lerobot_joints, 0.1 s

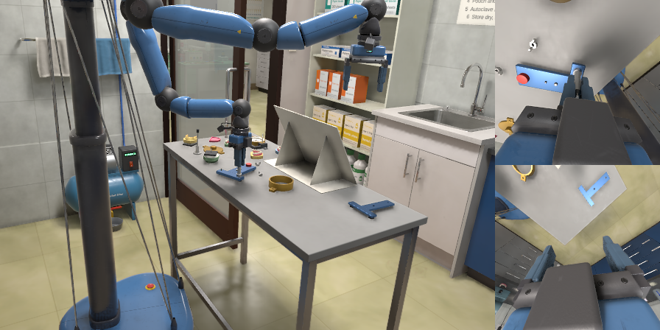R joints 20 75 37 0 -112 -90, 707 -448 452, 0 0 -100, 94 -35 0, 94. L joints -35 15 81 0 -95 -18, 446 -42 78, 0 0 -100, -80 -60 0, 13. Torso joints 845. Base. Camera -28 -1563 648, 30 89 -34, 95 -30 4
{"right_j1.pos": 20.3, "right_j2.pos": 74.9, "right_j3.pos": 37.1, "right_j4.pos": 0.0, "right_j5.pos": -111.9, "right_j6.pos": -89.8, "right_grip.pos": 100, "left_j1.pos": -35.1, "left_j2.pos": 14.6, "left_j3.pos": 81.0, "left_j4.pos": 0.1, "left_j5.pos": -95.3, "left_j6.pos": -17.7, "left_grip.pos": 14, "t1.pos": 845.0, "forward.pos": 0.0, "left.pos": 0.0, "turn_left.pos": 0.0}

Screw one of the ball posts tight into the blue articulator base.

{"right_j1.pos": 20.3, "right_j2.pos": 75.0, "right_j3.pos": 37.0, "right_j4.pos": 0.0, "right_j5.pos": -111.9, "right_j6.pos": -89.8, "right_grip.pos": 100, "left_j1.pos": -35.0, "left_j2.pos": 14.5, "left_j3.pos": 80.7, "left_j4.pos": 0.1, "left_j5.pos": -95.3, "left_j6.pos": -44.8, "left_grip.pos": 0, "t1.pos": 844.9, "forward.pos": 0.0, "left.pos": 0.1, "turn_left.pos": 0.0}
